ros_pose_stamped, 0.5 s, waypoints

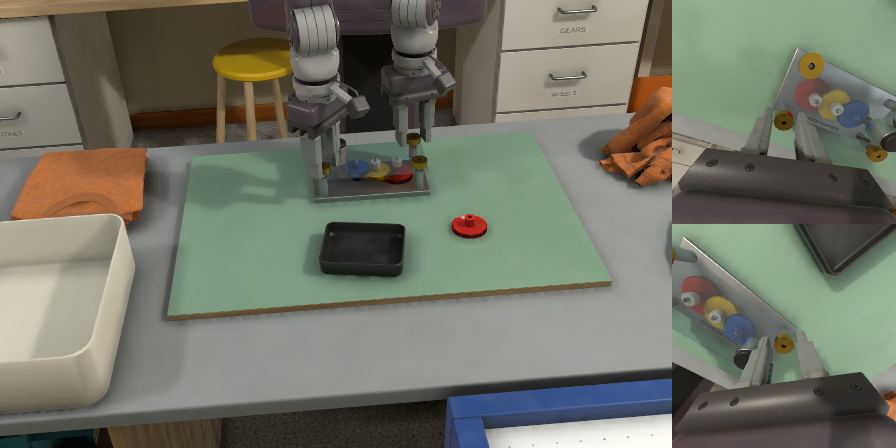R 437 -72 840, 0 0 -100, 84 -55 0, 34. L 351 76 839, 0 0 -100, 31 -95 0, 32. Base. Camera 1485 22 1493, -80 -6 -59, -4 100 -5
right_pose: {position: {x: 0.4373, y: -0.0719, z: 0.8398}, orientation: {x: -0.880, y: -0.475, z: 0.001, w: 0.002}}
right_gripper: {position: 0.0342}
left_pose: {position: {x: 0.3508, y: 0.0762, z: 0.8389}, orientation: {x: -0.987, y: -0.158, z: -0.001, w: 0.001}}
left_gripper: {position: 0.0324}
base: {forward: 0.0000, left: 0.0000, turn_left: 0.000}

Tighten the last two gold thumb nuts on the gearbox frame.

right_pose: {position: {x: 0.4370, y: -0.0722, z: 0.8421}, orientation: {x: -0.760, y: -0.650, z: 0.000, w: 0.000}}
right_gripper: {position: 0.0322}
left_pose: {position: {x: 0.3505, y: 0.0758, z: 0.8423}, orientation: {x: -0.933, y: -0.359, z: 0.000, w: 0.001}}
base: {forward: -0.0002, left: 0.0001, turn_left: 0.000}
